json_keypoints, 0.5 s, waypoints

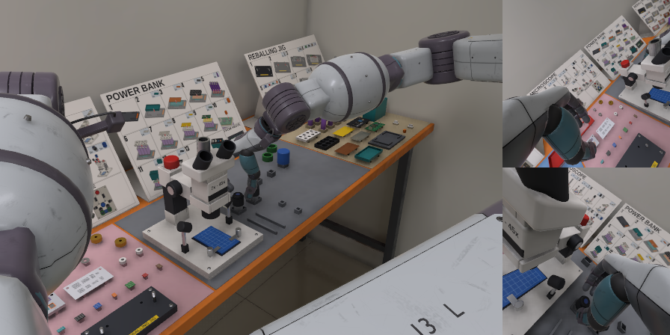R 762 -4 64, 0 0 -100, 96 26 0, 37, tips 22 29 153, 30 87 154, 6 87 154. L 726 419 225, 0 0 -100, -94 33 0, 42, tips 21 -27 153, 30 -89 155, 6 -89 154. Base. Camera 129 645 608, 59 -66 -47, -75 -66 -2
{"right": {"points": [762.7, -4.5, 184.4, 734.5, -12.0, 64.5, 789.8, 3.1, 64.3], "thumb": [21.8, 29.3, 153.3], "index": [29.9, 87.0, 154.2], "middle": [6.0, 87.0, 154.4]}, "left": {"points": [725.8, 418.9, 344.5, 696.5, 429.2, 224.6, 754.7, 408.7, 224.5], "thumb": [21.1, -26.8, 153.0], "index": [30.1, -88.9, 154.6], "middle": [6.0, -88.9, 154.3]}, "base": [0.0, 0.0, 0.000]}

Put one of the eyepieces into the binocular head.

{"right": {"points": [761.6, -4.6, 165.5, 733.6, -12.0, 45.5, 788.8, 3.1, 45.4], "thumb": [21.7, 29.5, 153.2], "middle": [6.0, 86.9, 154.3]}, "left": {"points": [725.8, 418.8, 344.5, 696.3, 429.1, 224.6, 754.8, 408.6, 224.4], "thumb": [21.0, -27.0, 153.0]}}
